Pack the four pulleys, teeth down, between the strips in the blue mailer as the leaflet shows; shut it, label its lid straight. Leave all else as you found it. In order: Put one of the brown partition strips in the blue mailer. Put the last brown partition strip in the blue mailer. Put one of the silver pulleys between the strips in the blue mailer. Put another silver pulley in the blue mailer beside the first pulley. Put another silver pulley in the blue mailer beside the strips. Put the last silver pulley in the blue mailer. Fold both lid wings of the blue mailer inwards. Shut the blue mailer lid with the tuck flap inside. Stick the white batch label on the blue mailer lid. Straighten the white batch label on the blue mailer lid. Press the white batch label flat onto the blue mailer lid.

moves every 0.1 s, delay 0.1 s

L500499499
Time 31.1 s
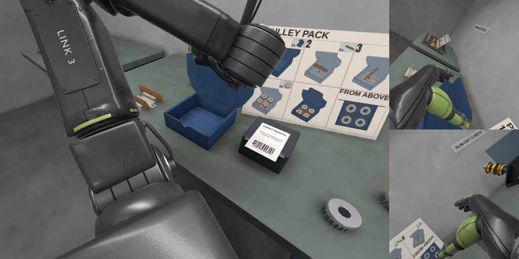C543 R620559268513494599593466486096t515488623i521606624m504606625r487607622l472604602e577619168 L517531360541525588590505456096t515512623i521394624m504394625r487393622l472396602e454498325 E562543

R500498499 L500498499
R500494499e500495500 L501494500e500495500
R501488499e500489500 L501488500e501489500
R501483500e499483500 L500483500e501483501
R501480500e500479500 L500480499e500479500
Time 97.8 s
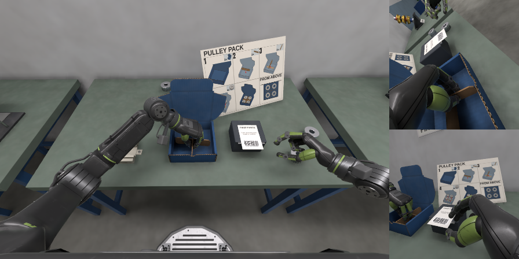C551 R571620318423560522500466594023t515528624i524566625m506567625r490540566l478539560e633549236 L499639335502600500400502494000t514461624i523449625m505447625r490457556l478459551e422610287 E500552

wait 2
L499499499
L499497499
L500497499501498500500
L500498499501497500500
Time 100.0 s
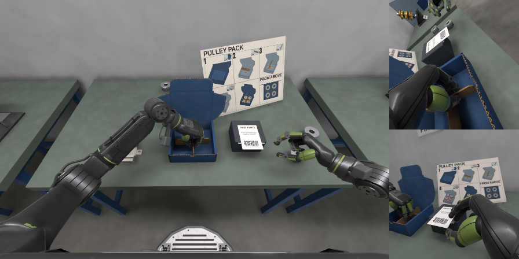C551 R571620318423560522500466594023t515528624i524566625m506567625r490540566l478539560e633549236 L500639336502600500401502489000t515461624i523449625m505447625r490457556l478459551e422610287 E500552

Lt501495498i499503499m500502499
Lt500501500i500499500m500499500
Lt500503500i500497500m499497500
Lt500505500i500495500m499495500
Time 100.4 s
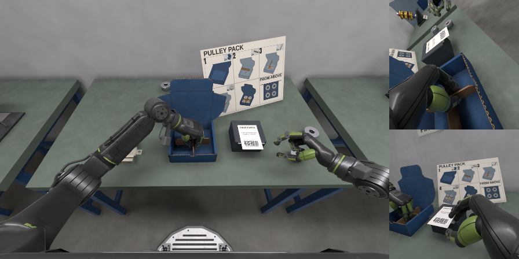C551 R571620318423560522500466594023t515528624i524566625m506567625r490540566l478539560e633549236 L500639335502600500401502489000t515462624i523448625m505447625r490457556l478459551e422610287 E500552

Lt500506500i500490500m500493500r500502504l500500503
Lt500504500i500492500r500501504l500501503
Li501495500m501497500r500502507l501502506
Ll500501503
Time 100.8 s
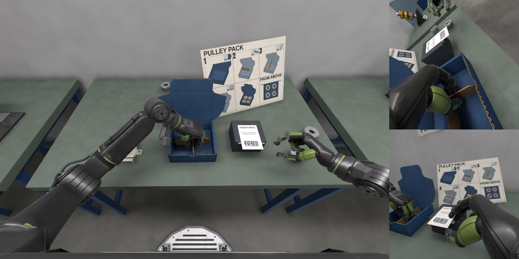C551 R571620318423560522500466594023t515528624i524566625m506567625r490540566l478539560e633549236 L500639335501600500401501489013t514468624i523440625m505440625r490459559l478459553e422610287 E500552

L499499499r500500504l500500503
Lr500500502l500500502
Lr500500502
Lr500500502
Ri500501500 Lr500500502l501500501
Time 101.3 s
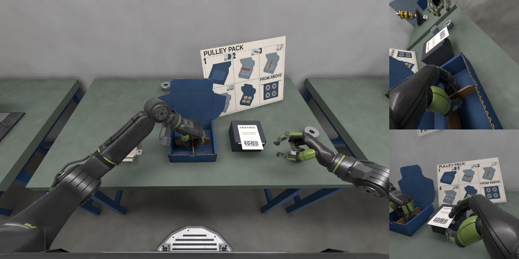C551 R571620318423560522500466594023t515528624i524566625m506567625r490540566l478539560e633549236 L500639335502600500401502489014t515468624i524438625m506439625r490460565l478460558e422610287 E500552

Rt500495502i499506502m499496498
Rt500484503i497519503m499484486
Rt500471501i495530501m499479469 Ll500501501
Rt501467498i496532497m500481459
Rt501475496i494521495m501493465
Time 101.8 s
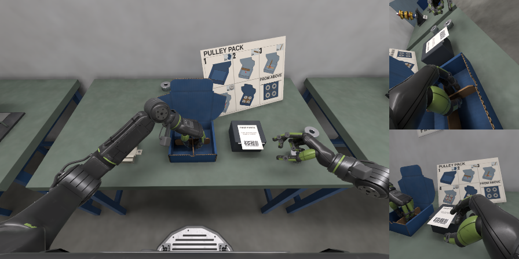C551 R571620318423560522500466594040t514513627i521584628m505551610r490540566l478539560e633549236 L500639335502600500401502489014t515468624i524438625m506439625r490460566l479461559e422610287 E500552

Ri496510497m501498482
hold
Ri499501500m500500497
hold
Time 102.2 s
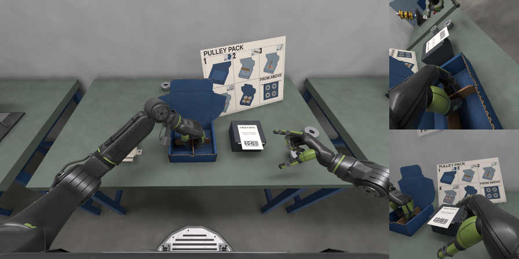C551 R571620318423560522500466594071t515489623i516606624m506543577r490540566l478539560e633549236 L500639335502600500401502489014t515468624i524438625m506439625r490460566l478461560e422610287 E500552

R501498500499500498500t499510502i499491502 L499494499t500510500i500489500m501489500
R506498501498501494500t500511502i500489502 L499480499t500522500i500478500m501477500
R510498501497502490500i500487501 L499467499500497500500i500479500
R512498501496502488500t500505500i500496500 L499459499500490500500
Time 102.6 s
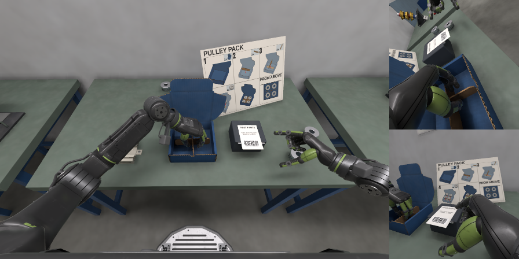C551 R572620318426564521499467594060t515495624i515598626m506543575r490540566l478539560e633547236 L500636335502600500401502489033t515477624i524429625m506429625r490460566l478461560e422609288 E500552

R513498502495502486500t500503500i500497500 L495460500500484500500m500495500
R514498503495503486500t500503500i500498500 L486467502500482500500
R514498503495503486500t500501500i500498500 L475477504500482500500e489497497
R514498502495502486500t500508500i500492500m500500498r500500498l501500498 L464485507500482500500
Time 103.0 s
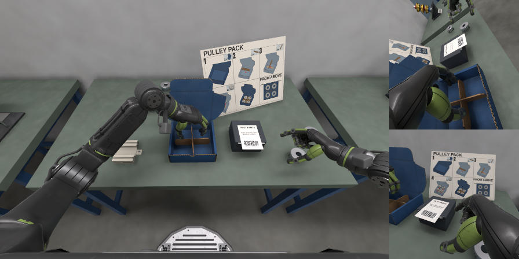C551 R579620319440578518497475597051t515501625i515592626m506543575r490540566l478539560e632540236 L497620336501600501405502469059t514490624i524416625m507416625r490460566l478461560e420606290 E500552

R514498503495502486500t500501500i500499500m500500499r501500500l501500500 L459491508499482500500
R513499503495503486500t500510500i500490500m500500498r500500498l501500499 L456494509499482500500
R514499503495503486500t500498500i500504500m500500501r500500501l500500501 L457494509500482500500
R514499502495502487500 L457494509500482501500
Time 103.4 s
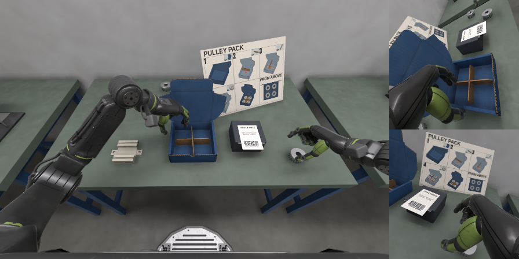C551 R586621321459590514496483598045t515505625i515587626m506543573r490540565l479539559e631536235 L481616340501600500417501445060t514490624i524416625m507415625r490460566l478461560e411605286 E500552

R514499502495502486500 L457494509500482501500
R514499503496502486500 L457494509500481500500
R513499503496502486500e502508500 L456493509500481500500
R513500503495502486500 L456493508499482501500
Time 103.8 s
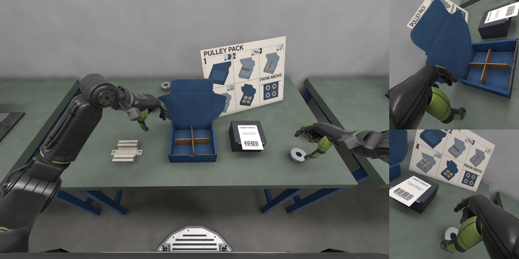C551 R594621322478597508496491600048t515504625i515590626m506543574r490540566l478539560e631534236 L463613345501600501435501424060t514490624i524416625m507415625r490460566l478461560e401603280 E500552

R512500503495502487500 L460494507499484501500
R511500502496502489500 L469496506500487500500
R508499501498502492500 L479497504500491500500
R503498500499501496500 L490498501
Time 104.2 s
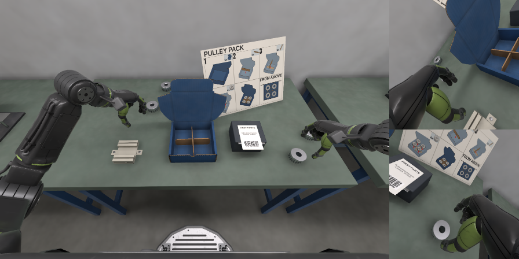C551 R600622323497600501498499600048t515504625i515590626m506543574r490540566l478539560e632538237 L447611348500600500455500411060t514490624i524416625m507415625r490460566l478461560e395601276 E500552

hold
R499499499 L500499499
hold
hold
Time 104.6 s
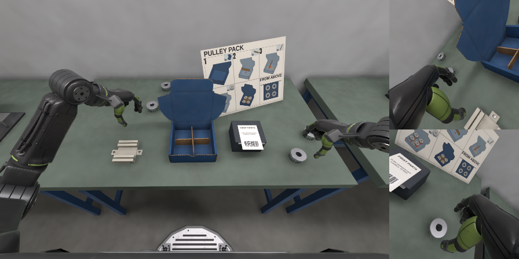C551 R601622323500600500499500600048t515504625i515590626m506543574r490540566l478539560e632539237 L444611349500600500458500409060t514490624i524416625m507415625r490460566l478461560e394600275 E500552

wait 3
R500511501 L500499499
R500523503
R500528502 L500499499
R500525501
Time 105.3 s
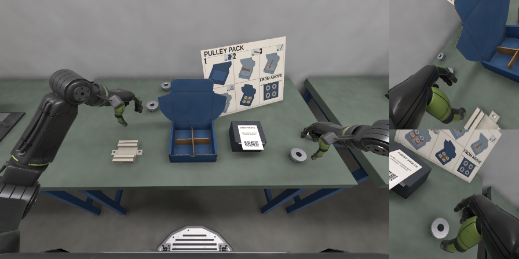C551 R601627324500600500499500600048t515504625i515590626m506543574r490540566l478539560e634547238 L445611349500600500458500409060t514490624i524416625m507415625r490460566l478461560e394600276 E500552

R499522501
R499519500
R499517499
R500516499
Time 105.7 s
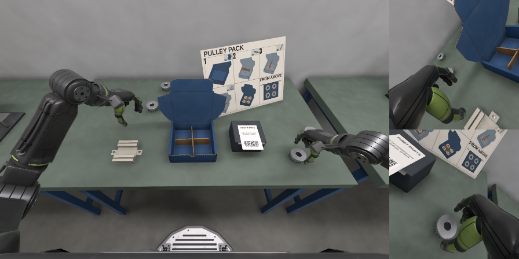C551 R601638325500600500499500600048t515504625i515590626m506543574r490540566l478539560e633560237 L444611349500600500458500409060t514490624i524416625m507415625r490460566l478461560e394600276 E500552

R500509499
R499502499
hold
hold
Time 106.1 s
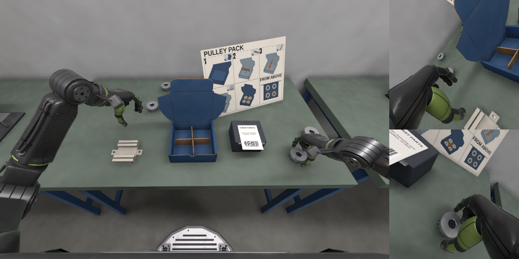C551 R601642325500600500499500600048t515504625i515590626m506543574r490540566l478539560e633565236 L444611349500600500458500409060t514490624i524416625m507415625r490460566l478461560e394600275 E500552

Rt500504500i500496500
Rt500510500i500490500
Ri500490500
Rt500509500i500490500
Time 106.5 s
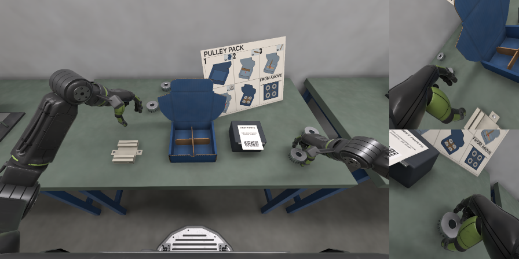C551 R601642325500600500499500600039t515509625i515584626m506543574r490540566l478539560e633565236 L444611349500600500458500409060t514490624i524416625m507415625r490460566l478461560e394600275 E500552

Rt500499500i500499500
Rt500505499i500494499m500500498r500500499l500500499
Rt500512498i501487498m500500497r500500497l501500497
Rt501516498i502484498m500500497
Rt501519497i502482497m500500497r500500497l501501497
Rm500500497r500500497l501501497
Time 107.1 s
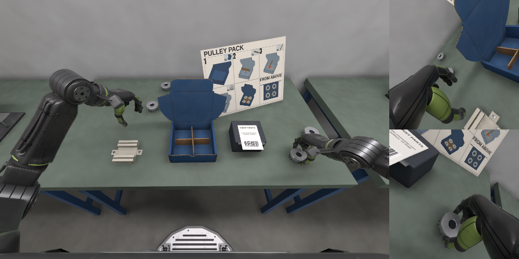C551 R601642325500600500499500600034t515512624i515580625m506543572r490540564l479539557e633565236 L444611349500600500458500409060t514490624i524416625m507415625r490460566l478461560e394600275 E500552

Rm500500497
Rm500500497r500500497l500500498
Rm500500497r500500497l500500498
R500496499
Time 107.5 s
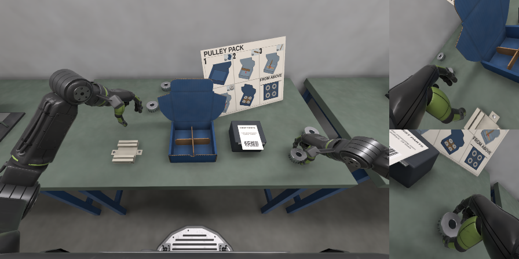C551 R601642325500600500499500600034t515513624i516580625m506543568r490540561l479540554e633565236 L444611349500600500458500409060t514490624i524416625m507415625r490460566l478461560e394600275 E500552

R499484499500498500500m500500497r500501497l500501498
R498470500500495500500
R495459500500493500500
R489455499500492500500m500501498r500501499l500501499
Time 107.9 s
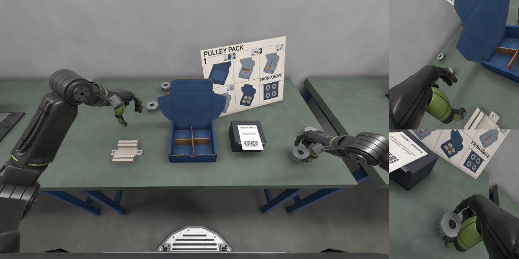C551 R601636325500600500496500600034t515513624i516580625m506544565r490541557l479541552e634558237 L444611349500600500458500409060t514490624i524416625m507415625r490460566l478461560e394600275 E500552

R476462500500491500500
R463473501500491500500
R455484500500492500500t502518498m500501500r499502499e496573505
R452491501500492500500e489577516
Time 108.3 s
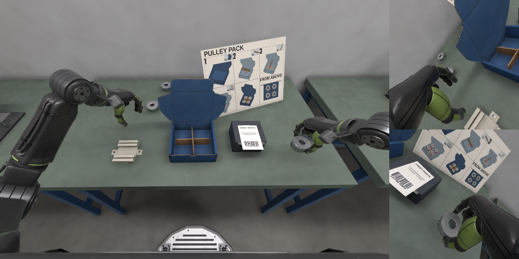C551 R592621326500600500483500599034t515513624i516580625m506544563r490542556l478542551e634555237 L445611349500600500458500409060t514490624i524416625m507415625r490460566l478461560e394600276 E500552

R449494503500492500500e482565528
R448494503500492500500e479549534
R448495502500491500500
R448497502500491500500
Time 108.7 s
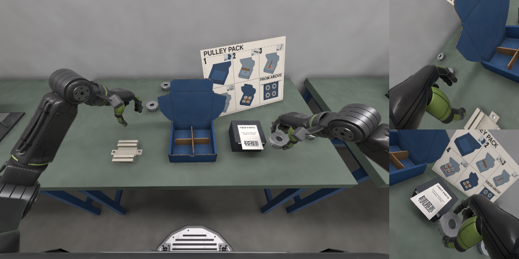C551 R570618328500600500471500596035t516513624i516579625m506545563r490543556l478542551e627583248 L444611349500600500458500409060t514490624i524416625m507415625r490460566l478461560e394600276 E500552

R449498503500492500500
R449499503500492500500
R450501503500492500500
R450503503500492500500
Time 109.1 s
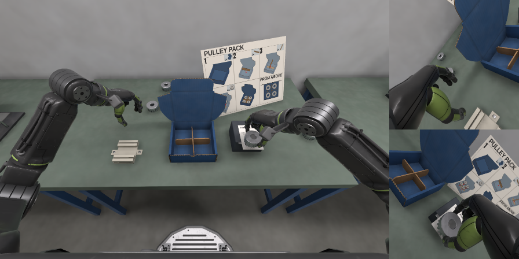C551 R548617329500600500459500591035t516513624i516579625m506545563r490543556l478542551e615596264 L445611349500600500458500409060t514490624i524416625m507415625r490460566l478461560e394600275 E500552

R450504503500491501500
R449505502500491501500
R450506502500492500500
R452507503500492500500
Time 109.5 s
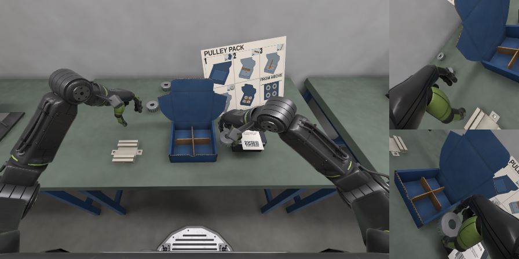C551 R526619331500600500448500585035t516513624i516579625m506545563r490543556l478542551e600603277 L445611349500600500458500409060t514490624i524416625m507415625r490460566l478461560e394600275 E500552

R461505502500493501500
R471503501501495501500
R484501500
hold
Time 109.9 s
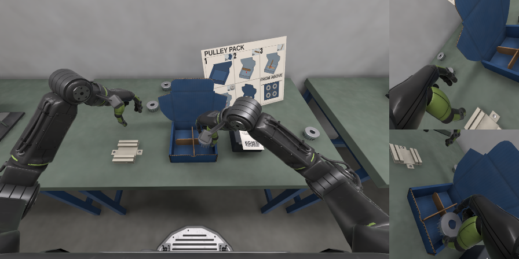C551 R509622332500600500439500579035t516513624i516579625m506545563r490543556l478542551e588606284 L445611349500600500458500409060t514490624i524416625m507415625r490460566l478461560e395600275 E500552

hold
hold
hold
hold
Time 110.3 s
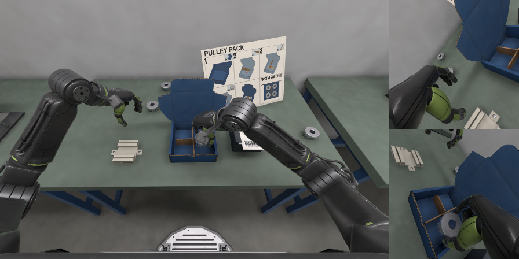C551 R508622332500600500439500579035t516513624i516579625m506545563r490543556l478542551e586606285 L445611349500600500458500409060t514490624i524416625m507415625r490460566l478461560e394600275 E500552

R502499499
hold
R502498499
hold
hold
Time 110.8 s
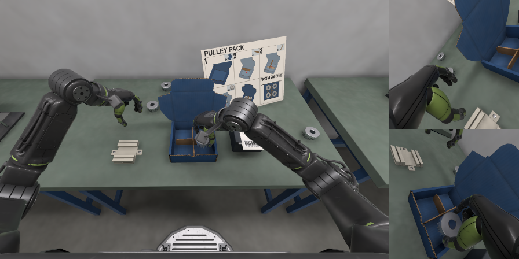C551 R508622332500600500439500579035t516513624i516579625m506545563r490543556l478542551e587606285 L445611349500600500458500409060t514490624i524416625m507415625r490460566l478461560e395600275 E500552

R501507500500495500500
R501515500500491500500
R502519500500491500500
R501519499500493500500
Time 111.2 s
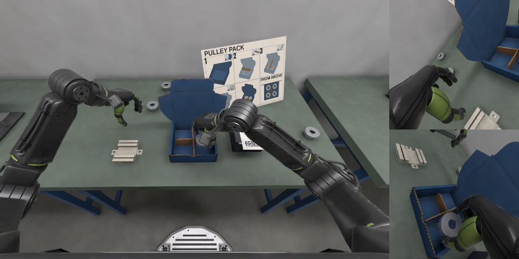C551 R508625333500600500434500575035t516513624i516579625m506545563r490543556l478542551e588606283 L445611349500600500458500409060t514490624i524416625m507415625r490460566l478461560e395600275 E500552

R501519499500496500500
R501518499
R501516498
R500513499
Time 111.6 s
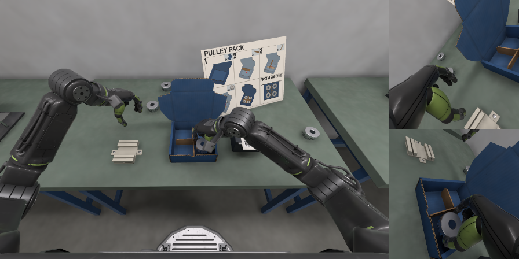C551 R508634333500600500429500570035t516513624i516579625m506545563r490543556l478542551e589608280 L445611349500600500458500409060t514490624i524416625m507415625r490460566l478461560e395600275 E500552

R501511499
R500508499
R501504499
hold
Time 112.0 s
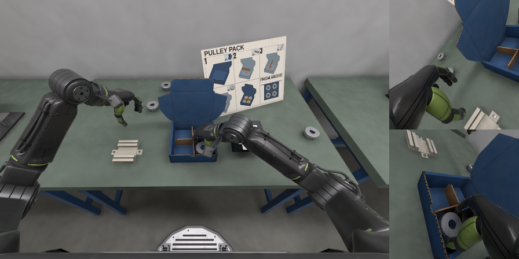C551 R508640333500600500429500570035t516513624i516579625m506545563r490543556l478542551e590610278 L445611349500600500458500409060t514490624i524416625m507415625r490460566l478461560e395600275 E500552

hold
hold
R500499499t500510499i500491499
Rt500501500i500499500
Rt500498500i500502500
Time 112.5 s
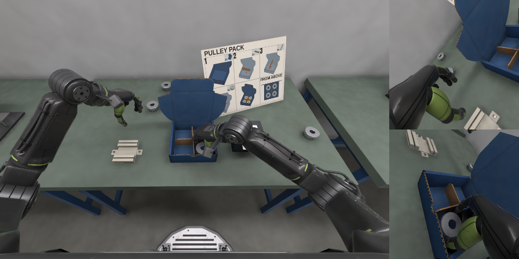C551 R508640333500600500429500570035t516512624i515580625m506545563r490543556l478542551e590610278 L445611349500600500458500409060t514490624i524416625m507415625r490460566l478461560e395600275 E500552

Rt500496500i500504500
hold
hold
Rm500499504r500500503l500499501
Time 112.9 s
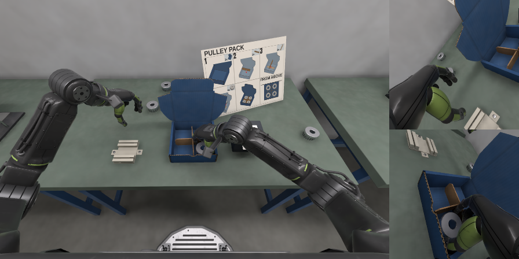C551 R508640333500600500429500570040t515509624i515583625m506545563r490543556l478542551e589610278 L445611349500600500458500409060t514490624i524416625m507415625r490460566l478461560e395600275 E500552

Rt500501500m500498507r500499504l501497503
Rm500498507l501498505
Rm500500506r500498506
Rm500500504r500499504l500500502
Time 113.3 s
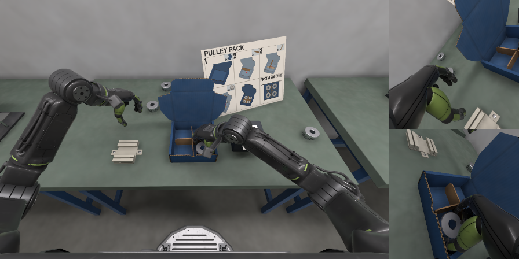C551 R508640333500600500429500570040t515509624i515584625m506543569r490542559l479539554e589610278 L445611349500600500458500409060t514490624i524416625m507415625r490460566l478461560e395600275 E500552

Rm500500503r500500503l500500502 Lt500501501i499499501m500501500
Rm500500502r500500502 Lt501506501i498494501m499511497
Rr500500502l500500502 Lt501513501i495486501m498532479
Lt501518499i494482499m499538461
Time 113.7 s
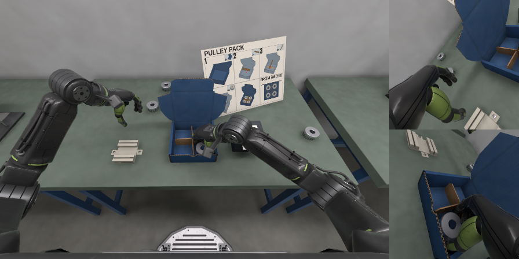C551 R508640333500600500429500570039t515509624i515584625m506543573r490541564l478539557e589610278 L445611349500600500458500409061t515492625i523413626m506418624r490460566l478461560e395600275 E500552

Rr500499501l501500502 Lt500516498i493486497m501527456
Rr500499501
hold
Lm500501496
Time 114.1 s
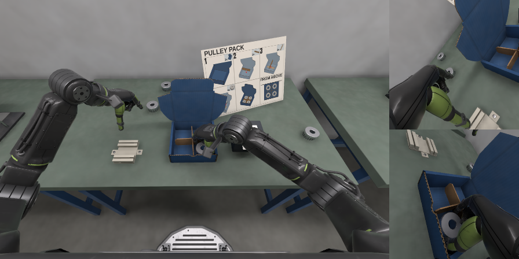C551 R508640333500600500429500570039t515509624i515584625m506543574r490540566l479539559e589610278 L445611349500600500458500409070t515511623i516397625m506456579r490460566l478461560e395600275 E500552

Lm500500498
R501493499 L501500501500499500500t500489502i500512501
R501481499 L501501506500498500500
R501471499500501503500 L502502512500496500500t500487501i500511500
